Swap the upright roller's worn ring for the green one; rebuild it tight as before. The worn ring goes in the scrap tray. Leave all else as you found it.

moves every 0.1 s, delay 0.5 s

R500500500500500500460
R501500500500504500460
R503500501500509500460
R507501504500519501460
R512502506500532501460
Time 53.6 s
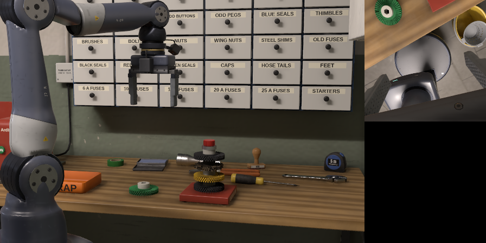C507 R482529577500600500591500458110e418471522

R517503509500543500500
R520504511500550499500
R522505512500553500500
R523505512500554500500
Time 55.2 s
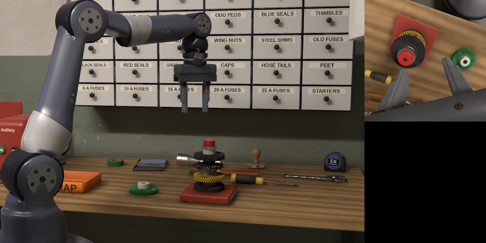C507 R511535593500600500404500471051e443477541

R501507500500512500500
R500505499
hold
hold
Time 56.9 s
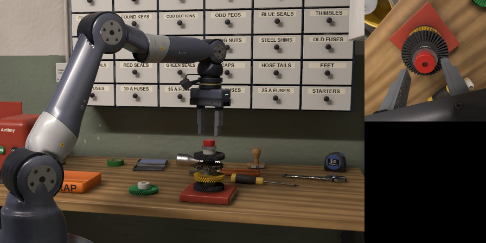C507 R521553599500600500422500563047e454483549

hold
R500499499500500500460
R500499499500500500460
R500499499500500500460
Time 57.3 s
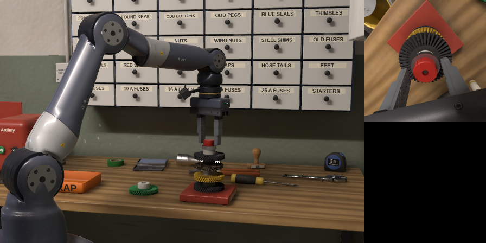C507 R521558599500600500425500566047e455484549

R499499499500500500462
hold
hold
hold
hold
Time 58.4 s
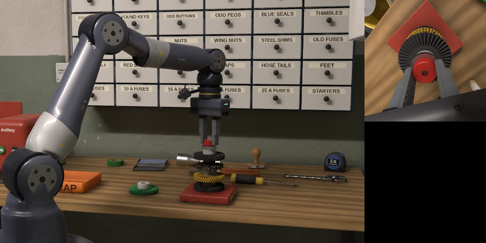C507 R521558599500600500424500566031e455484549

R500499499501442500500
R500499499500441500500
R500499499500440500500
R501499499500442501500
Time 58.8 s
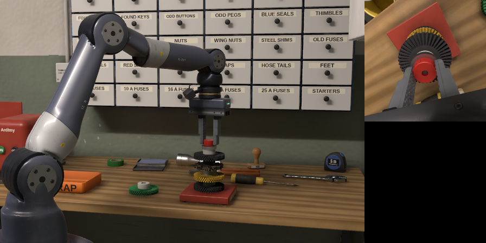C507 R521558599500600500411500546031e455484549

R501499499500442501500
R501499499500442500500
R501499499500441500500
R501499500500440500500
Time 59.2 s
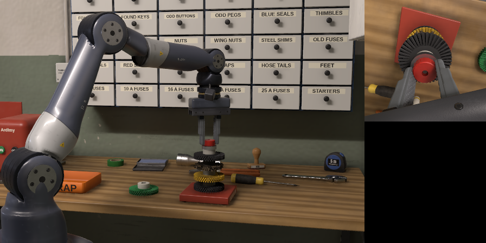C507 R520558599500600500404500473031e454484549

R502499500500441500500
R502499500501440500500
R502499500501442500500
R501499501501441500500
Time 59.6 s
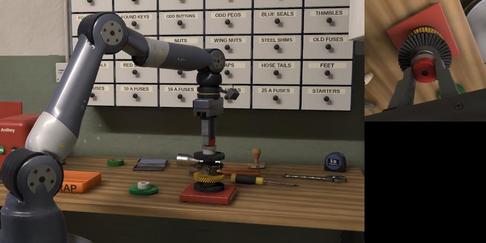C507 R520558599500600500469500405031e454484549

R501499501501440500500
R501499501501440500500
R501499501501440501500
R501499501501441501500
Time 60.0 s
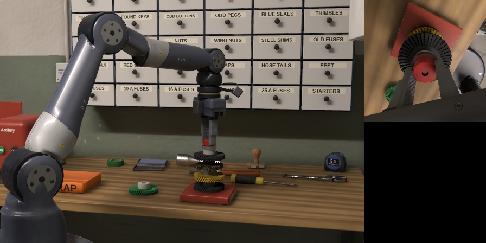C507 R520558599500600500555500417031e454484549

R500499501501441501500
R500499501501440501500
R500499501501440501500
R500499501501442501500
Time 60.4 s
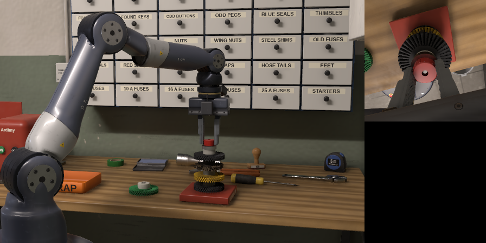C507 R521558598500600499600499490031e454484549

R499499501500441500500
R499499501500443500500
R499499500500453500500
R499499500500464500500
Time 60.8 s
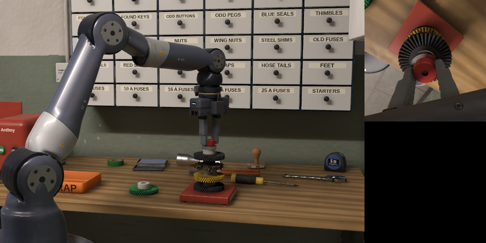C507 R521558599500600500570500571031e454484549

R499499500500479500500
hold
hold
hold
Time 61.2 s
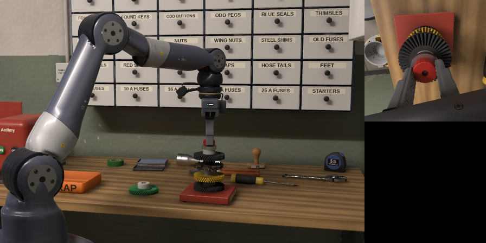C507 R521558599500600500491500600031e455484549

R499499500500500500510
hold
hold
R500500499
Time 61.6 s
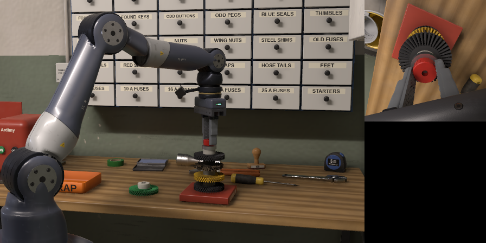C507 R521558599500600500458500591031e454484549

R500500499500508500500
R500500499500521500500
R500499499500535500500
R500499499500549500500
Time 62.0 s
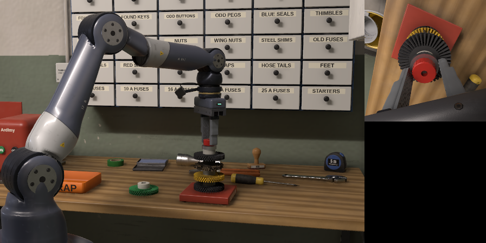C507 R521558599500600500458500591040e454484549

R499499499500556500500
R499500499500560500500
R499500500500559500500
R500499500500560500500
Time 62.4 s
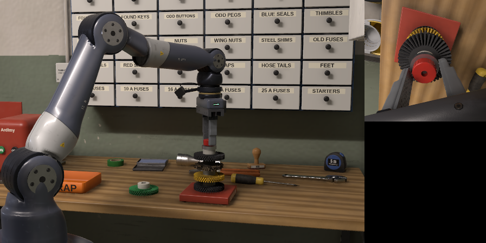C507 R521558599500600500479500598041e455484549

R500499499500559500500
R500500499500560500500
R499500499500560500500
R499499500500560500500
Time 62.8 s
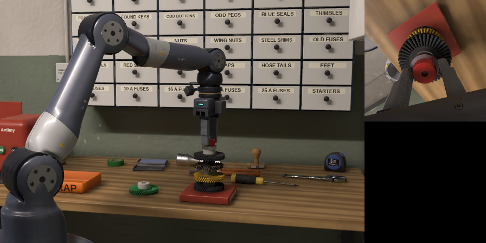C507 R521558599500600500548500587041e455484549

R500499500500559500500
R500499499500560500500
R500500499500559500500
R499500499500558500500
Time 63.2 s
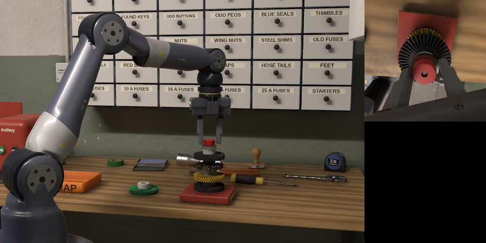C507 R521558599500600500600500505041e455484549

R499500499500559500500
R500499500500560500500
R500499500500559500500
R499499499500559500500
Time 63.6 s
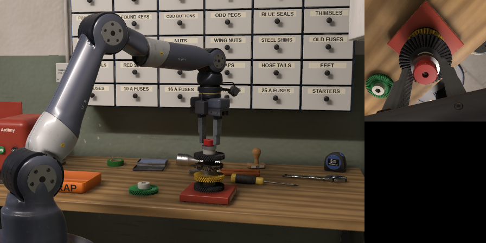C507 R521558599500600500574500433041e454484549

R499499499500560500500
R500500499500560500500
R500500500500560500500
R500499500500560500500
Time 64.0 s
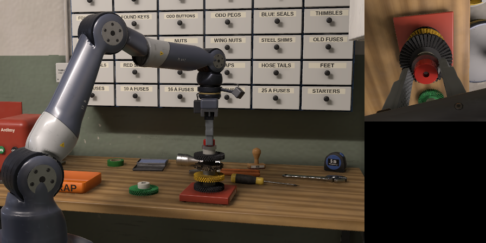C507 R521558599500600500484500401041e454484549

R499499499500560500500
R499500499500559500500
R500499499500554500500
R500499500500542500500
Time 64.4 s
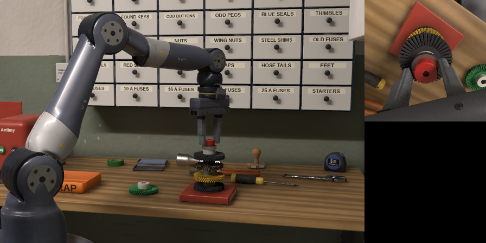C507 R521558599500600500413500451041e454484549

R499500499500527500460
R499500499500512500500
R500499499500503500500
hold
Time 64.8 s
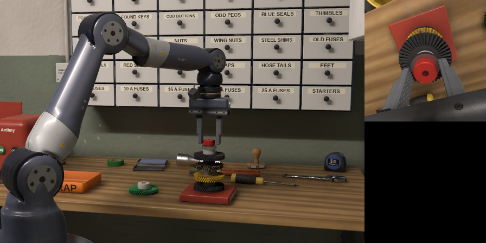C507 R521558599500600500404500528041e455484549

hold
hold
R500499500500492500500
R500499500500479500500
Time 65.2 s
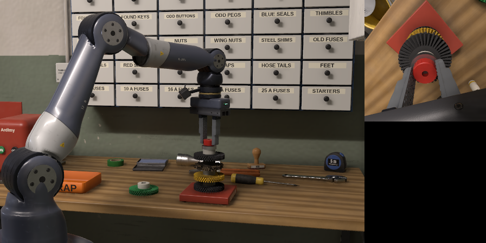C507 R521558599500600500425500566032e455484549

R500499500500464500500
R500499500500451500500
R500499500500444500500
R500499500501440500500
R500499500501439500500
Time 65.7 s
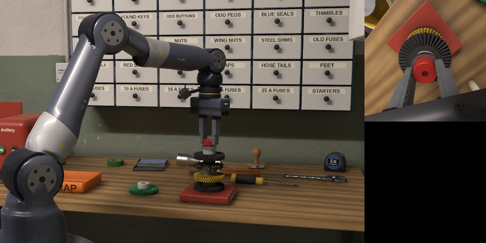C507 R521558599500600500422500563031e455484549

R501499500501440500500
R501499500501439500500
R501499500501440500500
R501499500501440500500
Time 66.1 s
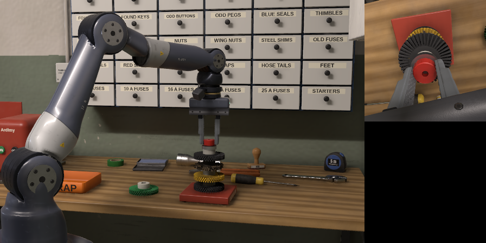C507 R521558599500600500400500501031e455484549

R501499500501439500500
R501499500501440500500
R501499500501441500500
R501499500501439500500
